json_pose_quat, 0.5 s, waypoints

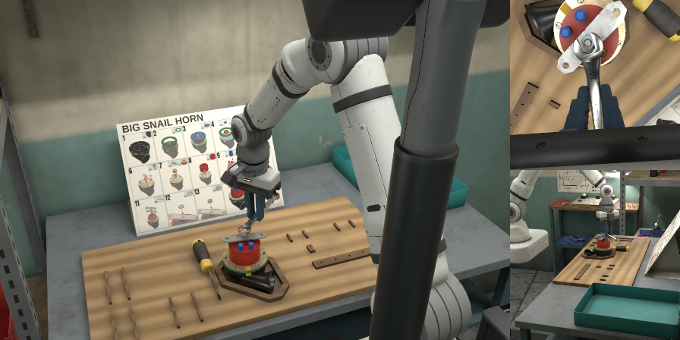R 551 79 1012, 3 -4 -100, 77 64 0, 13. Base. Camera -400 420 1704, 82 -29 -50, -34 -94 -1
{"arm": {"position": [0.551, 0.079, 1.012], "rotation": [0.023, 0.426, 0.904, -0.012], "gripper": 0.013}, "base": [0.000, 0.000, 0.000]}

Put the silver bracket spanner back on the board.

{"arm": {"position": [0.553, 0.084, 1.042], "rotation": [0.022, 0.421, 0.907, -0.011], "gripper": 0.000}}
